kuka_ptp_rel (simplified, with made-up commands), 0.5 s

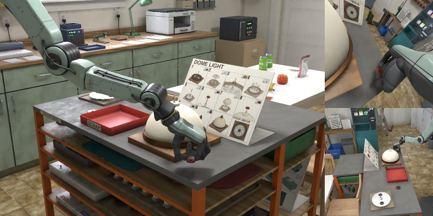R joints 39 28 51 13 -44 -21, 628 -379 27, -1 1 -100, 91 -42 -1, 11, tips 22 34 130, 23 75 132, 8 54 76, -14 51 67. Torso joints 836. Base. Camera 147 -1456 606, 32 90 -31, 94 -34 -1

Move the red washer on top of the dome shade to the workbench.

PTP_REL {A1 0.37, A2 1.42, A3 -4.79, A4 0.98, A5 3.40, A6 -1.34}
GRIP(0.0)
